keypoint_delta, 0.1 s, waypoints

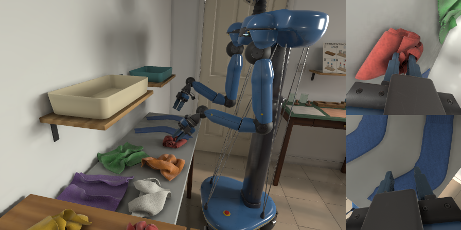R 40 478 1424, -45 85 -29, -53 1 85, 44. L 24 538 1048, -69 72 -10, -72 -69 3, 20. Base. Camera 577, 1 35 94, 100 -2 0

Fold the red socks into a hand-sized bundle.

R501501500498499501498499501 L506499499498499499505504499 B500500500
